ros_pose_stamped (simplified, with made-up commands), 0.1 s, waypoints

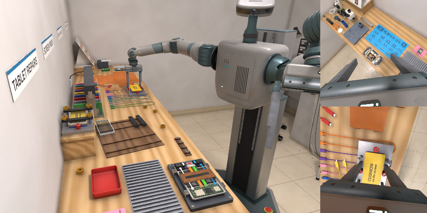R 191 -893 789, 0 0 -100, -95 31 0, 83. L 576 538 1104, 41 25 -88, 52 -85 0, 128. Base. Camera 1042 697 1361, -53 -76 -39, -82 57 1
right_pose: {position: {x: 0.1906, y: -0.8927, z: 0.7886}, orientation: {x: -0.589, y: 0.808, z: 0.003, w: 0.001}}
right_gripper: {position: 0.0832}
left_pose: {position: {x: 0.5764, y: 0.5378, z: 1.1037}, orientation: {x: -0.933, y: -0.262, z: -0.237, w: 0.068}}
left_gripper: {position: 0.1280}
base: {forward: 0.0000, left: 0.0000, turn_left: 0.000}

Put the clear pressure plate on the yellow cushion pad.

right_pose: {position: {x: 0.1906, y: -0.8926, z: 0.8086}, orientation: {x: -0.589, y: 0.808, z: 0.000, w: -0.001}}
left_pose: {position: {x: 0.5762, y: 0.5380, z: 1.1037}, orientation: {x: -0.933, y: -0.262, z: -0.237, w: 0.068}}
base: {forward: -0.0001, left: -0.0003, turn_left: 0.000}
